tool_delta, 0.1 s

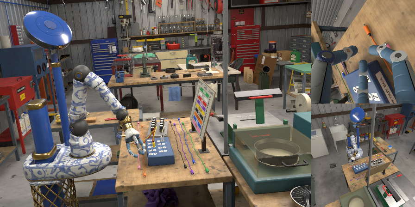R -135 688 1446, 37 71 -60, -20 69 69, 26, tips 0 -20 147, 18 10 147, -19 11 147. Base. Camera 1685, -2 27 96, 100 7 0

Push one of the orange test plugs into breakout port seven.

R508505538507504484501t500500500i500500501m500500500 B500500500
